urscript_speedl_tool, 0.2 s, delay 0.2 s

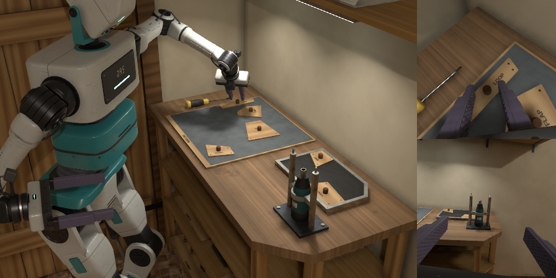R -265 677 959, 95 7 32, 31 6 -95, 128. L 93 875 1930, 16 82 55, 96 0 -28, 39. Camera 925, -1 49 87, 100 3 0

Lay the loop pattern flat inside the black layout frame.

speedl(in_tool([0.000, 0.000, 0.000, 0.00, 0.00, 0.00]), a=5) # right
rq_move(0) # right
speedl(in_tool([-0.001, -0.001, 0.023, 0.00, 0.00, 0.00]), a=5) # left
rq_move(176) # left
